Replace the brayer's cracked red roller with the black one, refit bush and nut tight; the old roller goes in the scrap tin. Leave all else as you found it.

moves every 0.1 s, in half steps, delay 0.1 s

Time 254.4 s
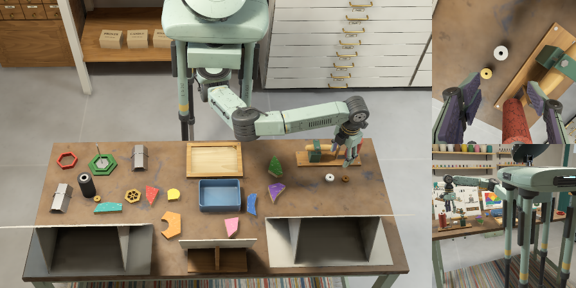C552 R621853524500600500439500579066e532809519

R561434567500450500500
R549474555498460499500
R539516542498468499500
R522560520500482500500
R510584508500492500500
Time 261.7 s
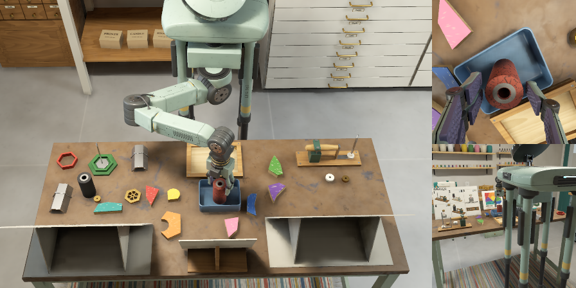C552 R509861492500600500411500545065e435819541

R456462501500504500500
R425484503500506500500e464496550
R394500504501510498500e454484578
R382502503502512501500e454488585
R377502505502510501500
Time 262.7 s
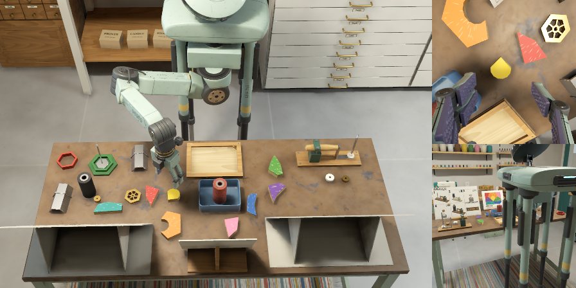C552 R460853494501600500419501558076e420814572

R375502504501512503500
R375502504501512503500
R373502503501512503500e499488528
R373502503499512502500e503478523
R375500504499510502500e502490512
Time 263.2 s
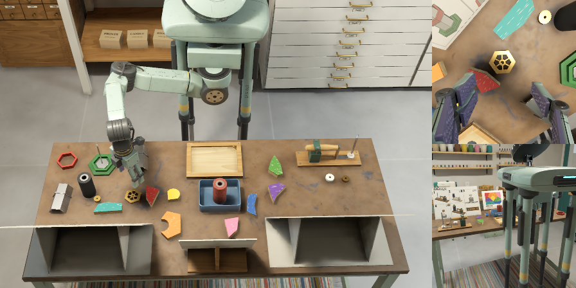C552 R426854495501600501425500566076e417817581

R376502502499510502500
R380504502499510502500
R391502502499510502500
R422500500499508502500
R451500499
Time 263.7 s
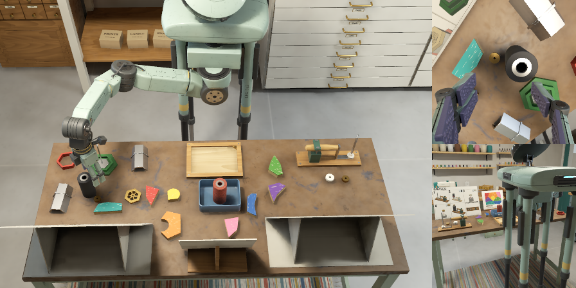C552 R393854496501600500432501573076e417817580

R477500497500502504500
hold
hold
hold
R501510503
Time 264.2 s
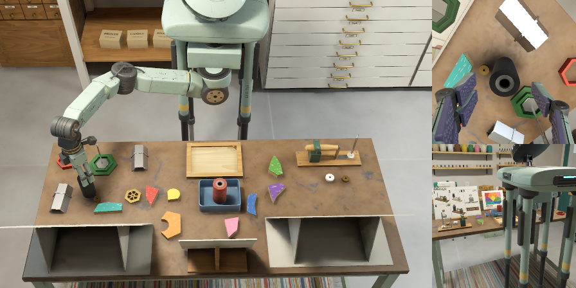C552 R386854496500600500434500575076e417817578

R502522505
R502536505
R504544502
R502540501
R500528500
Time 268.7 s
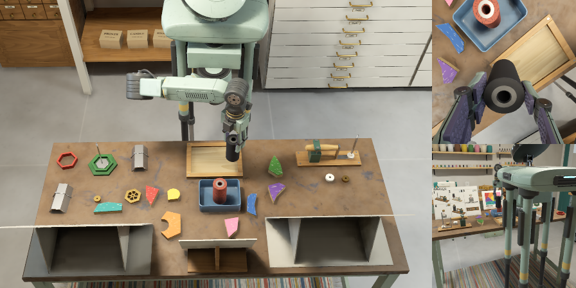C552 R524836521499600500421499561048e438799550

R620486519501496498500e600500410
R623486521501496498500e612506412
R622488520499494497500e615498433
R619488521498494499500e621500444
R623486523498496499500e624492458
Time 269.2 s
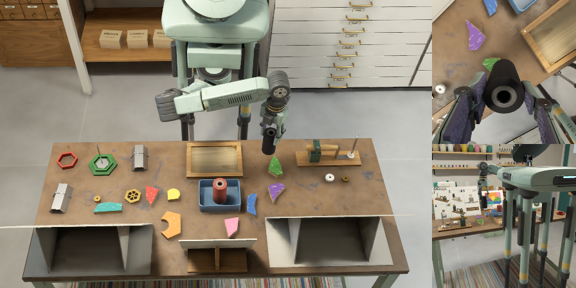C552 R556832527499600500418499557048e467798527

R622488520499496497500e625502465
R623486521499494497500e629504476
R622488520501494498500
R620488519
R622486520499496497500
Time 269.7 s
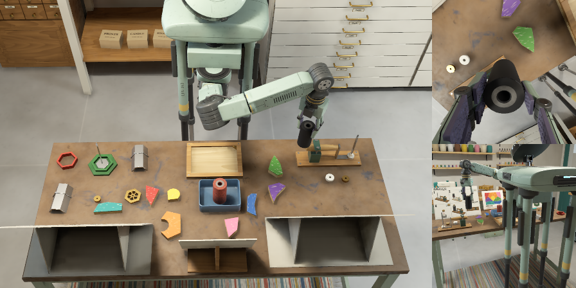C552 R589829533499600501415499553048e502797519

R622486518499494497500
R624486519499494497500
R620488518497496497500
R618486519497496497500
R608488517499496497500
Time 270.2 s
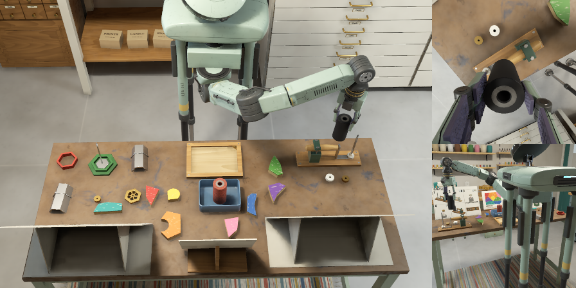C552 R622826539499600501413499550048e535796528

R580492511499496497500
R548496505
R522496498
hold
hold
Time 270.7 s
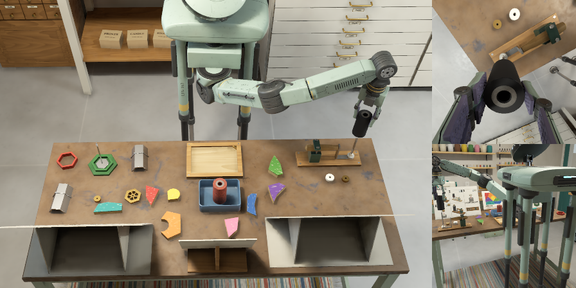C552 R637824541500600500412500548048e553798539

hold
R501510498
R500524500
R500536500
R500542500
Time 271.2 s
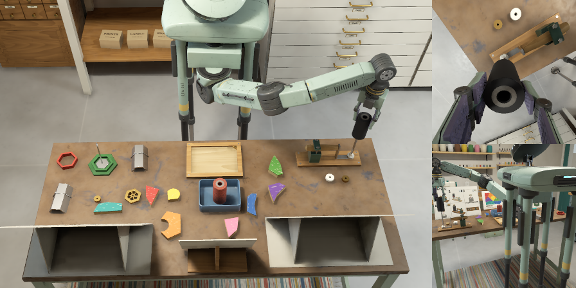C552 R637828541500600500412500548048e553798537

R500560500
R498580499
R498592499
R500584500
R500566500
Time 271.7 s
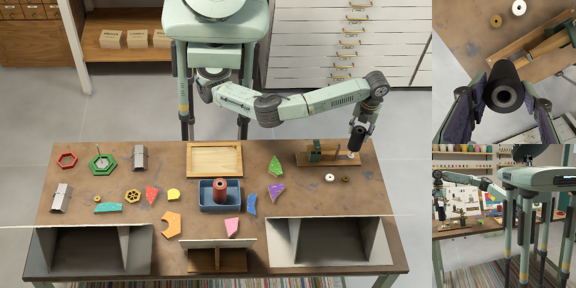C552 R637847541500600500412500548048e550806530

R500546500
R500528500
R500520500
R500512500
hold
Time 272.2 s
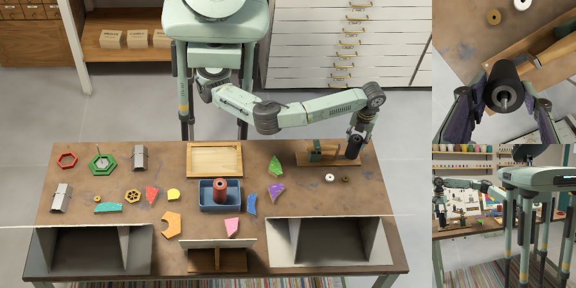C552 R637858541500600500412500548048e549811527

hold
R500504500500500500514
R500504500500500500510
hold
hold
hold
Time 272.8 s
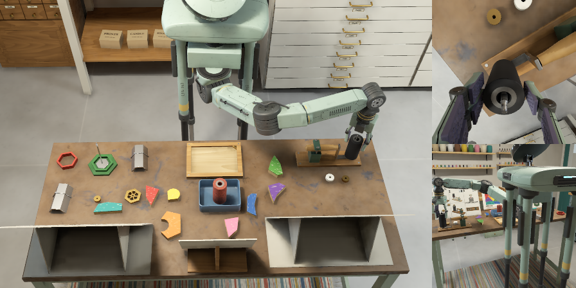C552 R637858541500600500412500548059e549811527

hold
R500490500
R500476500
R500454500500500500497
R500432500
R495428496500504500500
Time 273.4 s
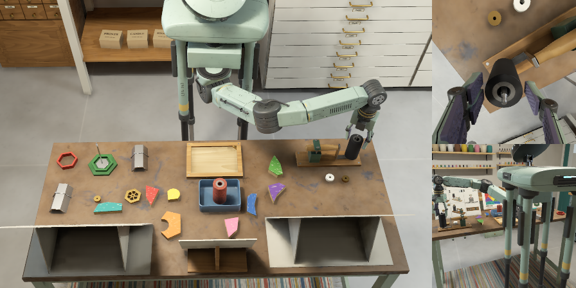C552 R637853541500600500412500548058e549809528

R489442489500512500500
R478474476500526500500
R461512458499544502500
R447542441499560502500
R436558430500572500500
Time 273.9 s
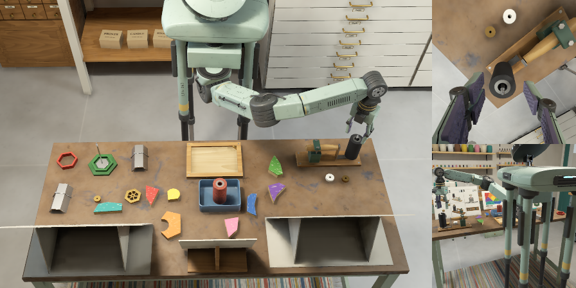C552 R632843536500600500423500564056e545804528

R434570429500576500500e425536447
R440576436500568500500e434538455
R453584450502554501500e445534466
R468586467500536500500
R482578482500522500500
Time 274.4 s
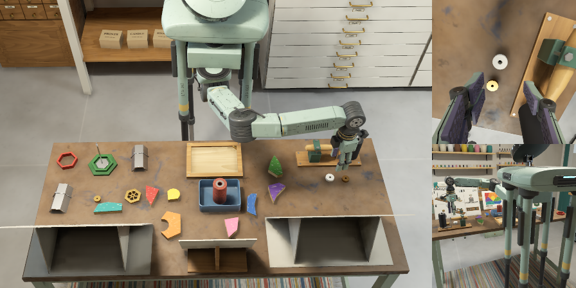C552 R616862519500600500475500597056e526811516

R493554491500510500500
R497532497
hold
hold
hold
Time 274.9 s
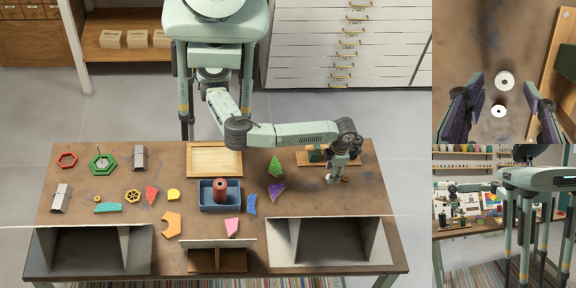C552 R614875516500600500485500599056e523816513

hold
R499510502
R499522502
R500528500
R502524501
R502514501
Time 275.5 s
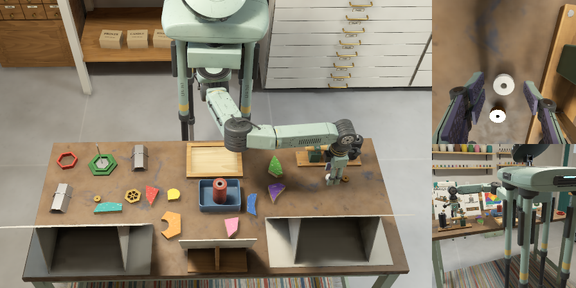C552 R613879516500600500485500599056e523818513

hold
hold
R500500500500500500467
hold
hold
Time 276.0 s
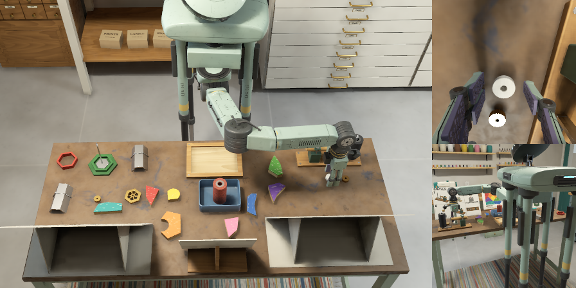C552 R614880516500600500485500599053e523819512

hold
hold
hold
hold
hold
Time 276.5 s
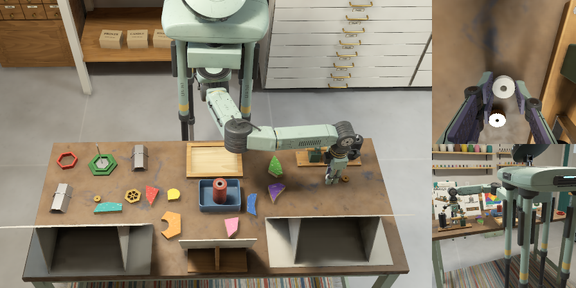C552 R614880516500600500485500599030e523819512

hold
hold
R500484500
R500466500
R503442503500496500500
R509424510500490500500
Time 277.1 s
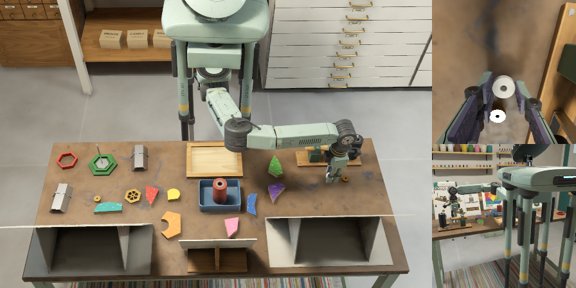C552 R614877516500600500485500599030e523817513

R518416520500480500500
R527416529500468500500
R541418543499452502500
R555416560499436502500
R564422570500426500500
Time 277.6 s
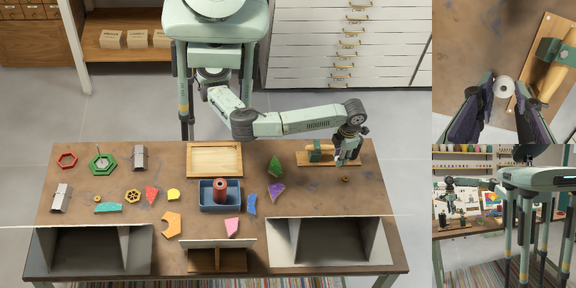C552 R620856523500600500461500592030e530809518

R565430568500424500500
R557444561500434500500
R545462549500448500500
R529488529498468499500
R514510512499484497500
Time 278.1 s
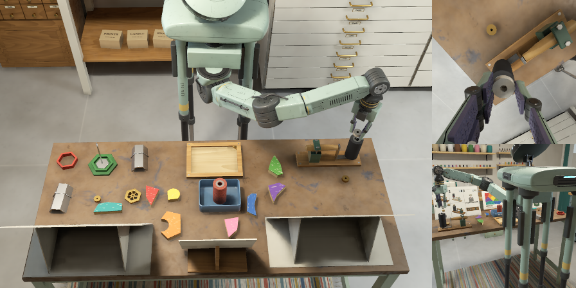C552 R635838539499600500415499552030e550805531

R505514504501494498500
hold
hold
hold
R500508500
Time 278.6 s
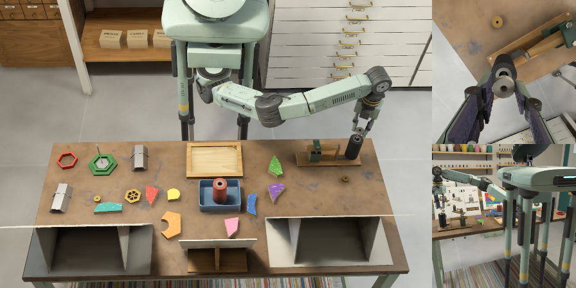C552 R637840541500600500411500546030e551806531

R499518502
R499526502
R500528500
R500528500
R500528500
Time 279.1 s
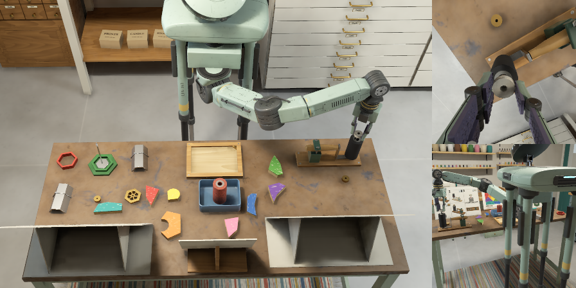C552 R637846541500600500411500546030e550808529

R500526500
R500522500
R500512500
hold
R500504500
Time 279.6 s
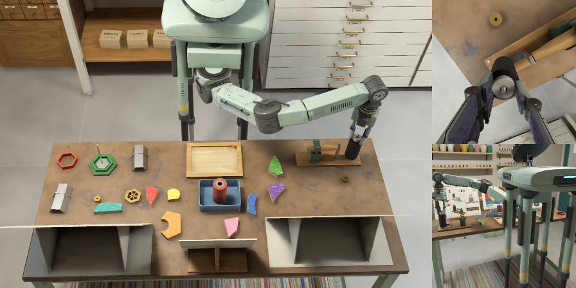C552 R637850541500600500411500546030e550811528

hold
R500504500500500500515
R500504500500500500511
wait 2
R500500500500500500506
R500486500
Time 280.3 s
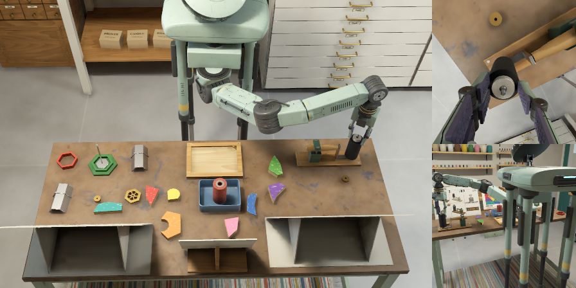C552 R637851541500600500411500546041e550811528

R501470498
R500452496500504500500
R495448485500510500500
R489476463500522500500
R481514440500536500500
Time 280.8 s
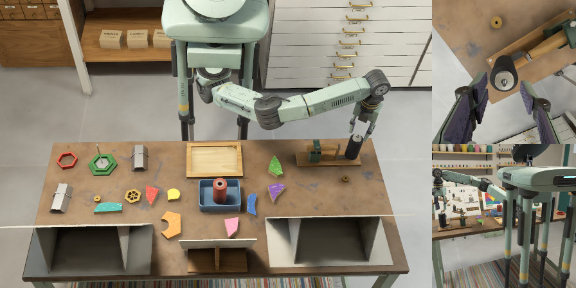C552 R636842540500600500413500549046e550807530

R478550424500548500500
R475572420500552500500
R477586430500544500500
R483592447500534500500
R490590466500524500500
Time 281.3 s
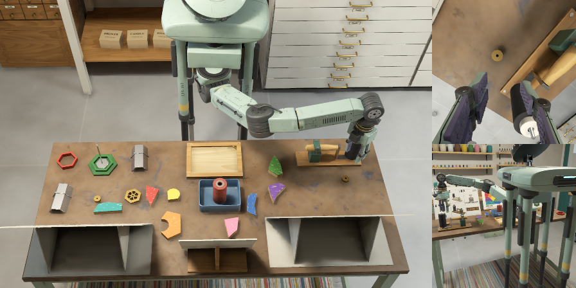C552 R631855522500600500439500579046e542812522

R492588477500516500500
R496566490
R497544497500502500500
R500522500
hold
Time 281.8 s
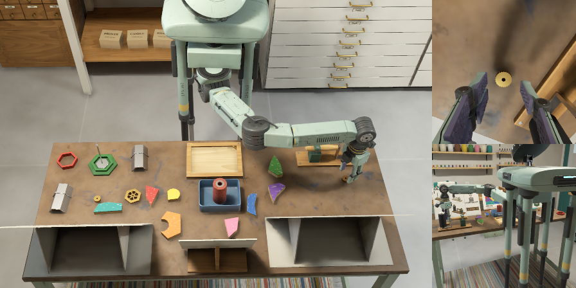C552 R629875516500600500449500586046e539821517

R500500500
hold
R500502500
R500512500
R500524500
R500528500
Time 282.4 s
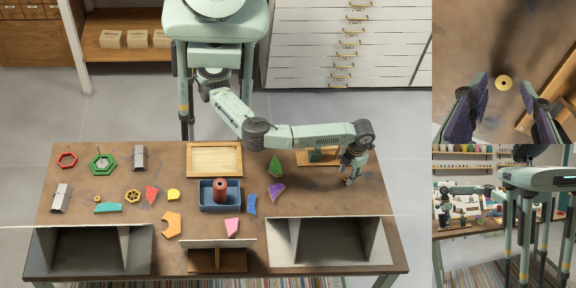C552 R629878516500600500449500586046e539822517

R500528500
R498518499
hold
hold
R502500501500500500472
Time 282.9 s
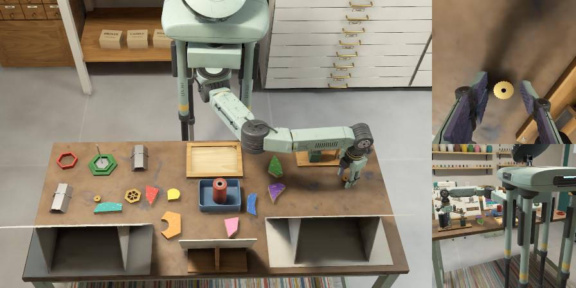C552 R629882516500600500449500586047e538824516

hold
R500500500
hold
hold
hold
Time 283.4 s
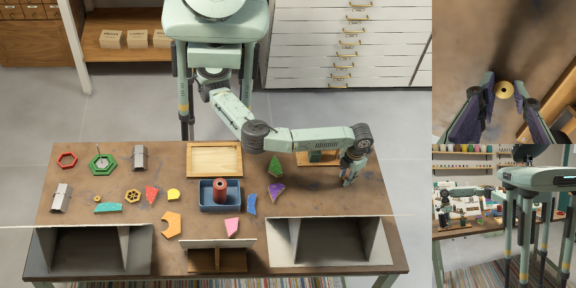C552 R629882516500600500449500586027e538824516

hold
hold
hold
hold
R500486500
R500468500
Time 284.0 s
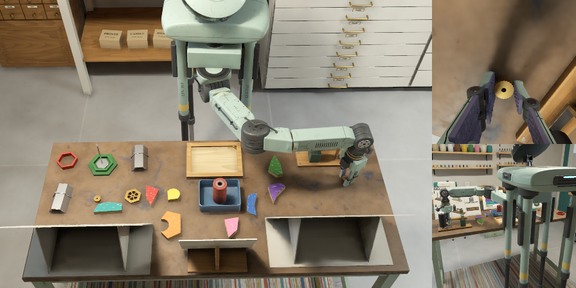C552 R629882516500600500449500586026e538824516

R500444500
R500424500500498500500
R500416504500490500500
R502418510500476500500
R508420518500452500500
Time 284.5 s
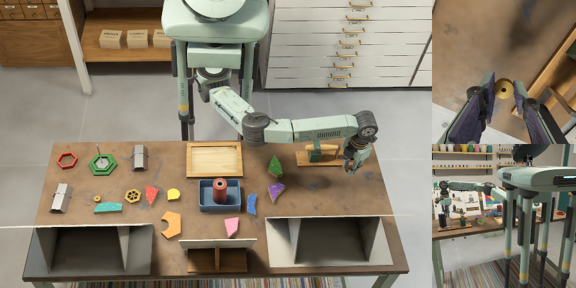C552 R629864517500600500445500583026e539817519

R509426525499428502500
R510436532499408502500
R511448535500396500500
R511460535500392500500
R511466537500392500500
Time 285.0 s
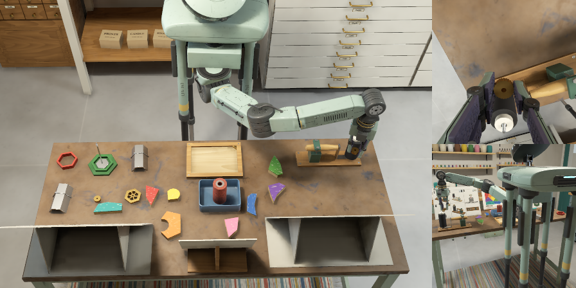C552 R631847524500600500402500520026e544811524

R512474538500394500500
R512478538500392500500
R513482536500392500500
R512484538500392500500
R512490538500394500500
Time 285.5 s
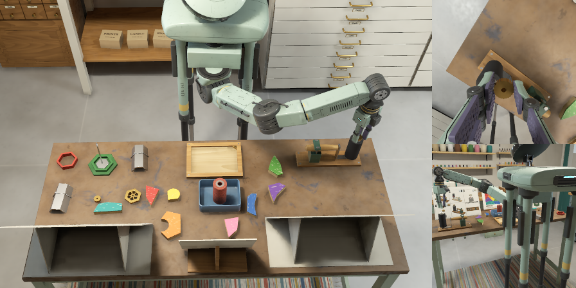C552 R635840534500600500430500429026e549811527

R511496535500400500500
R507508525500428500500
R503516514500456500500
R502514505500482500500
R502506501500494500500
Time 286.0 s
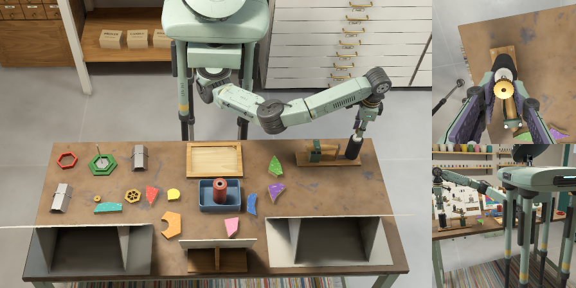C552 R637842541500600500489500401026e553813529

R500500500
hold
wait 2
R500506500
R501512498500498500500
R501514498500494500500
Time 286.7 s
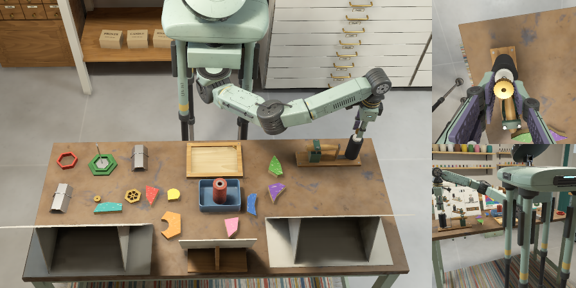C552 R637842541500600500490500400026e553813529

R500514500500492500500
R500514500500490500500
R500512500500490500500
R500508500
hold
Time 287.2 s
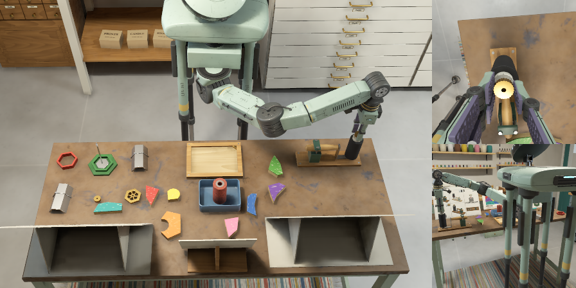C552 R637846541500600500498500400026e553815528

hold
R500502500500532500500
R500502500500566500500
R500502500500592500500
R500502500500608500500
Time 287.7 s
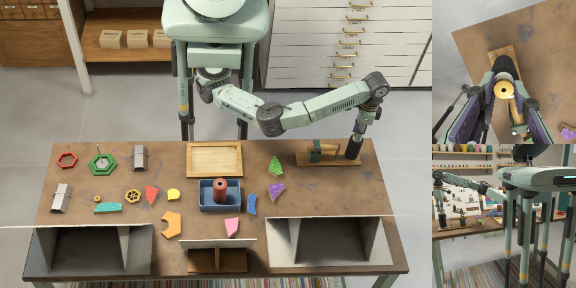C552 R637846541500600500467500405026e552815528

R500502500500616500500
R500502500500616500500
R500502500500616500500
R500502500500616500500
R500502500500618500500
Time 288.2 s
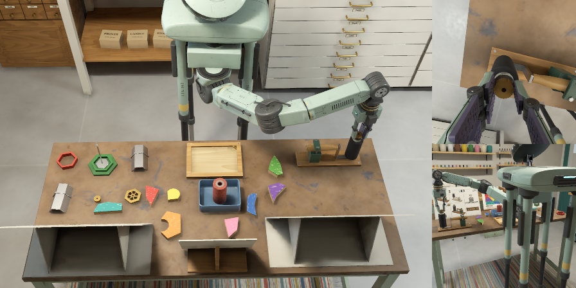C552 R637846541500600500401500484026e551811528

R500502500500616500500
R500502500500616500500
R500502500500618500500
R500502500500616500500
R500502500500616500500
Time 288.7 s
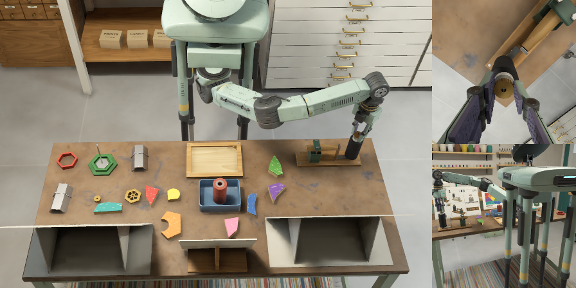C552 R637846541500600500439500579026e550807530

R500502500500618500500
R500502500500616500500e499496502
R501502498500618500500
R501502498500618500500e500498500
R500502500500616500500e502506496
